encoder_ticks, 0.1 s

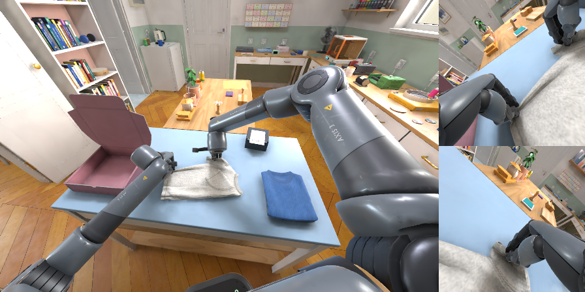R joints 101 41 -122 81 -111 42 -87, 637 -124 18, 0 -1 -100, 97 -24 1, 0, tips 15 40 124, 24 52 125, 6 52 126, -13 48 121. L joints 30 32 -41 100 22 -70 39, 613 94 17, -1 -2 -100, -98 22 1, 0, tips 17 -36 124, 24 -51 125, 6 -48 125, -13 -47 121. Torso joints 579. Base. Head -14 43. Camera 129 -20 579, 71 -18 -68, -25 -97 0
3197,2517,655,2975,784,2524,1060,0,15,40,124,24,52,125,6,52,126,-13,48,121,2385,2408,1583,3190,2303,1255,2496,0,17,-36,124,24,-51,125,6,-48,125,-13,-47,121,579,0,0,2048,1885,2537

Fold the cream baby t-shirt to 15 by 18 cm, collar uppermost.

3213,2524,654,2998,767,2534,1082,0,24,85,98,22,27,111,6,35,116,-13,49,121,2376,2412,1582,3204,2283,1262,2503,0,24,-80,99,22,-23,110,6,-35,117,-12,-47,121,578,0,0,2048,1887,2536
